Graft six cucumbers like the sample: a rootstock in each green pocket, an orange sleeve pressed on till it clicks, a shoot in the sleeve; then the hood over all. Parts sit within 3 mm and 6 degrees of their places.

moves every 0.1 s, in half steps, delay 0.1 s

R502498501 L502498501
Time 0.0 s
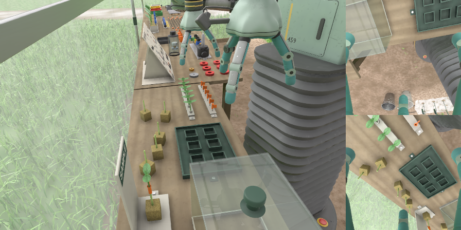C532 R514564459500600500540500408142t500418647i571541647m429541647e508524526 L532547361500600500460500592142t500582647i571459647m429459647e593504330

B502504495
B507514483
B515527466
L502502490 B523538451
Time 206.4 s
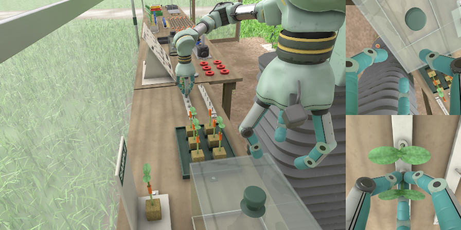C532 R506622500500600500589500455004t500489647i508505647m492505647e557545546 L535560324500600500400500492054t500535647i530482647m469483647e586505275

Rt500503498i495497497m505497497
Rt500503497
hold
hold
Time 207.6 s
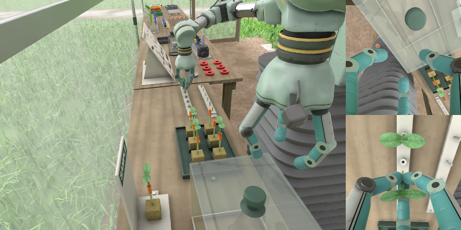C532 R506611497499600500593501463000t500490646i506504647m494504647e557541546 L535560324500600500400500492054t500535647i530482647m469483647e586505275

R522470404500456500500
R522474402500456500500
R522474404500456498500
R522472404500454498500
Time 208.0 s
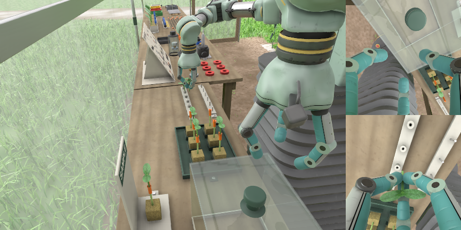C532 R510605480499600500599501490000t500490646i506504647m494504647e547540540 L535561324500600500400500492054t500535647i530482647m469483647e586505275

R522472404500456500500m504496498
R522474404500456500500
R520474403500456500500e432484426
R520474403500456500500e434480422
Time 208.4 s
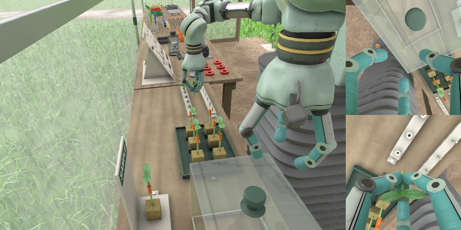C532 R514600462500600500598500518000t500490646i506504647m493503647e535539529 L535561324500600500400500492054t500535647i530482647m469483647e586505275

R522472404498456500500
R522474404498456500500
R522472404498456500500
R522474404500456500500
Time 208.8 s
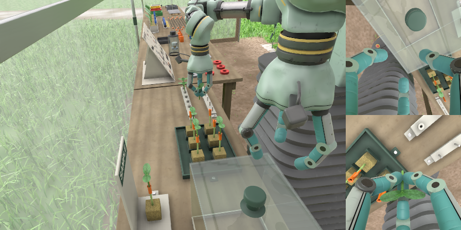C532 R517596444500600500589500545000t500490646i506504647m493503647e524535514 L535561324500600500400500492054t500535647i530482647m469483647e586505275

R522474406500456500500
R522474406500456500500t500503499i497497498m504497497
R522474406498456500500
R522478406498456500500
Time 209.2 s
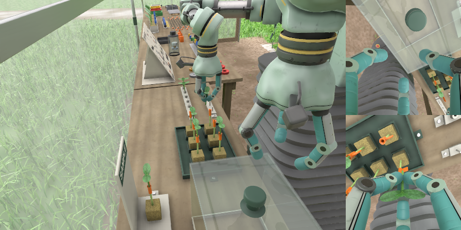C532 R521591426500600501573500569000t500490646i506504647m494503647e515531496 L535561324500600500400500492054t500535647i530482647m469483647e586505275

R521486413500456500500
R515506437500464500500
R509522465500474500500
R505522488498486500500
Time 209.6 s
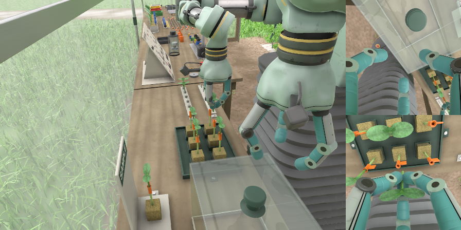C532 R525589410500600501551499586000t500490647i507503647m494503647e511528478 L535561324500600500400500492054t500535647i530482647m469483647e586505275

hold
hold
hold
hold
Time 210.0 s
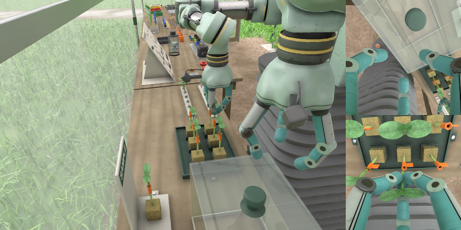C532 R525592408500600500546500589000t500490647i507503647m494503647e511529477 L535561324500600500400500492054t500535647i530482647m469483647e586505275

hold
hold
R502498504
hold
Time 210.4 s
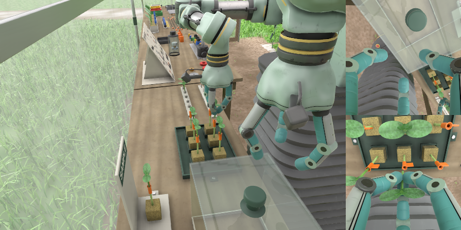C532 R525592408500600500546500589000t500490647i507503647m494503647e511530476 L535561324500600500400500492054t500535647i530482647m469483647e586505275

hold
hold
R501504506498506498500
R501510508496512496500
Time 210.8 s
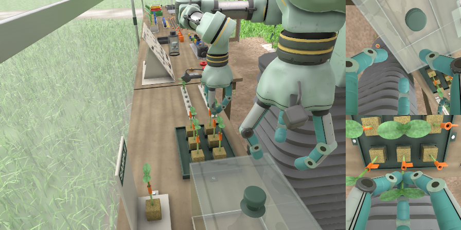C532 R525592408500600500546500589000t500490647i507503647m494503647e511530477 L535561324500600500400500492054t500535647i530482647m469483647e586505275

R499510508496512496500
R500508504
R502510502
R504516500
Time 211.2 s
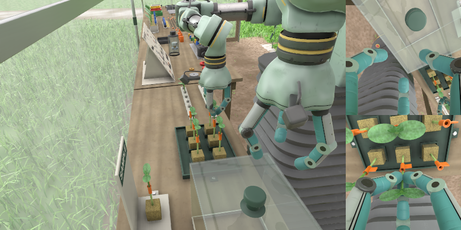C532 R525594409502600498551500586000t500490647i507503647m494503647e511532479 L535561324500600500400500492054t500535647i530482647m469483647e586505275

R504518500
R502516502
R502514504
R502512504
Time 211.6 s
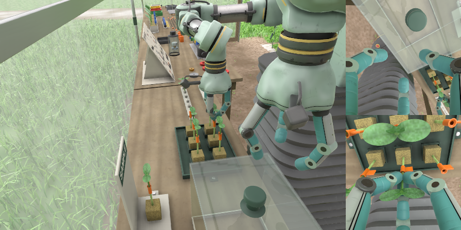C532 R525598409502600498551500586000t500490647i507503647m494503647e511535479 L535561324500600500400500492054t500535647i530482647m469483647e586505275

R502508502
Rt500504498m503497498
hold
hold
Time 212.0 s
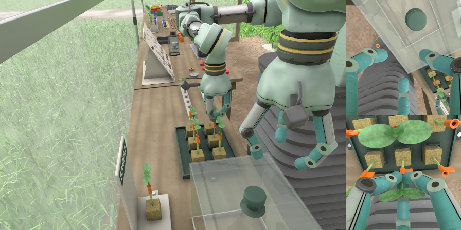C532 R525599409502600498551500586000t500490647i507503647m494503647e511536479 L535561324500600500400500492054t500535647i530482647m469483647e586505275

Rt500502499i498499499m501499499
Rt500499500i500499500m501500500
Rt500498500i501501500m499501500
Rt500497500i503501500m498501500
Rt500496500i504502500m496502500
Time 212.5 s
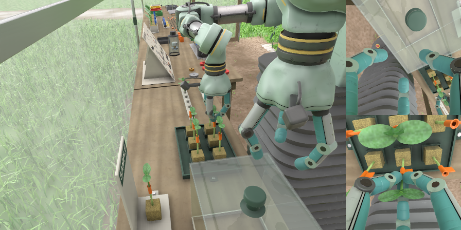C532 R525599409502600498551500586003t500489647i507503647m493504647e511536479 L535561324500600500400500492054t500535647i530482647m469483647e586505275

Rt500492500i508505500m492505500
Rt500485500i514509500m486509500
Rt500480500i520512500m480512500
Rt500482500i518511500m482511500
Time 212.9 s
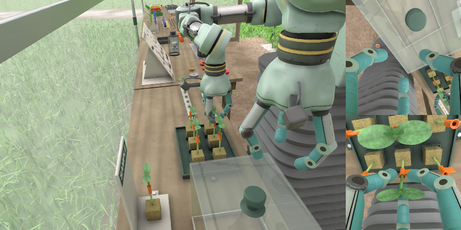C532 R525599409502600498551500586024t500477647i516509647m484509647e511536479 L535561324500600500400500492054t500535647i530482647m469483647e586505275

Rt500489500
hold
hold
hold
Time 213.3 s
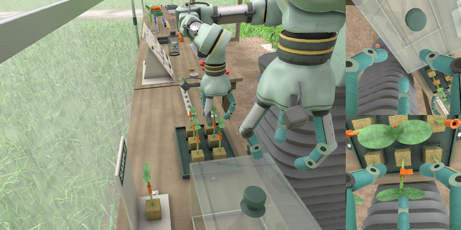C532 R525599409502600498551500586057t500463647i531518647m469518647e511536479 L535561324500600500400500492054t500535647i530482647m469483647e586505275

hold
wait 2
R496492500502488502500
R490486497504476504500
R492472497504478504500
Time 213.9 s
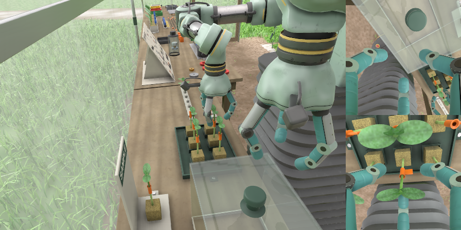C532 R524599409502600499550500587058t500463647i532518647m468518647e511536479 L535561324500600500400500492054t500535647i530482647m469483647e586505275

R496458500
R499438508500502502500
R498428520500512502500
R496446550500524500500
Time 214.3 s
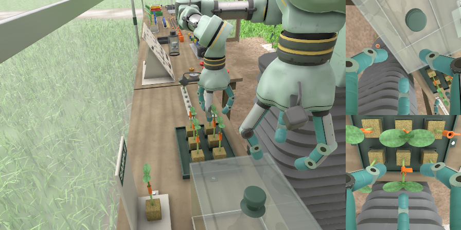C532 R523593408500600500542500591058t500463647i532518647m468518647e511529477 L535561324500600500400500492054t500535647i530482647m469483647e586505275

R489476579500534500500
R486502599500540500500
R485514605500542500500
R485520603500542500500
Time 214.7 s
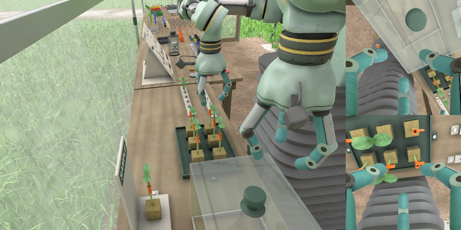C532 R521586420499600500558500582058t500463647i532518647m468518647e514525490 L535561324500600500400500492054t500535647i530482647m469483647e586505275

R485522601500542500500
R485522601500542500500
R485522603500544500500
R485520603500544500500
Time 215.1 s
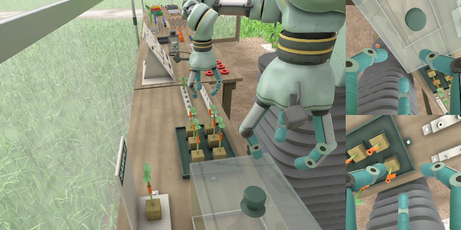C532 R518591439500600500578500563058t500463647i532518647m468518647e521529509 L535561324500600500400500492054t500535647i530482647m469483647e586505275

R485522603500542500500
R485520603500542500500
R483520603500542500500
R483520601502542500500
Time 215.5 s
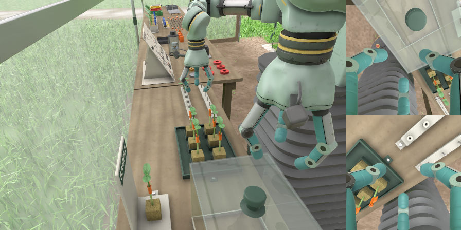C532 R515594455500600500591500542058t500463647i532518647m468518647e532533526 L535561324500600500400500492054t500535647i530482647m469483647e586505275

R483522601502542500500
R485522601502542500500
R485520601500542500500
R485520601500542502500
